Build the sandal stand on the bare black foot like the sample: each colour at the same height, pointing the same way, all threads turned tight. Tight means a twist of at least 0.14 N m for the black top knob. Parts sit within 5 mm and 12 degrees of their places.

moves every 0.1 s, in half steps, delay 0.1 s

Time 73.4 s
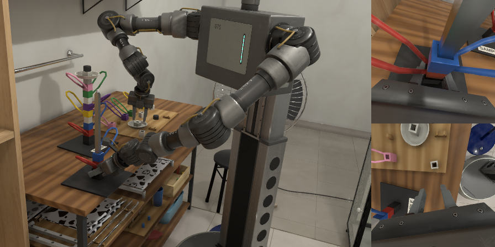C520 R455645646492597522600509497037e419545661 L424667558426558534541499591037e522595506

hold
hold
hold
hold
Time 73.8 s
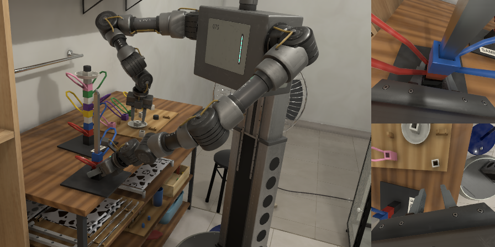C520 R455645646492597522600509498037e419545661 L423667558425558532539499592036e522595506

L502506501499508497500
L502502501
L503498502
L502494504499508497500
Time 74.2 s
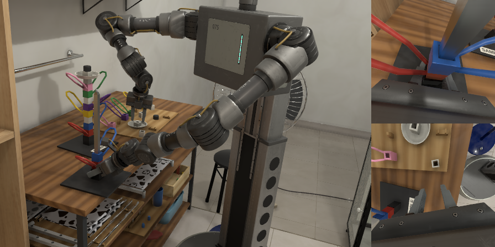C520 R454645646492597522600508497037e419545661 L423667558425558532539499592036e522595505

L502492504
L502488504500508496500
hold
hold
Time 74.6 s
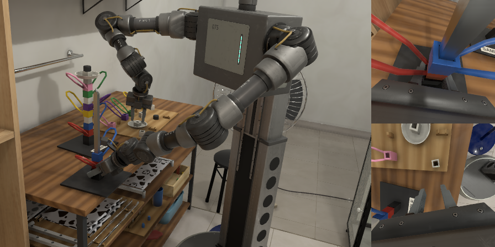C520 R454645646492597522600508497037e419545661 L424667558427560531539500592036e521595505

hold
L502484504
L502482504
L501478503502506501490
